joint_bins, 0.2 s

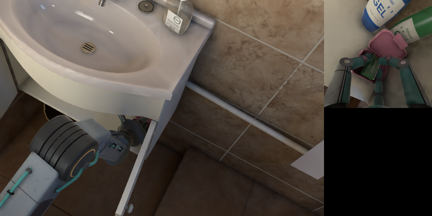R joints 10 53 104 -2 -31 82, 738 -97 40, 76 -5 -65, 17 -95 28, 26, tips 0 -24 147, 9 5 141, -23 16 146. Torso joints 56. Camera 187 -256 1124, 51 10 -85, 45 -88 17

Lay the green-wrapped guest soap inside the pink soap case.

128 128 128 128 128 128 21 128 126 129 128 128 128 129 133 129 128
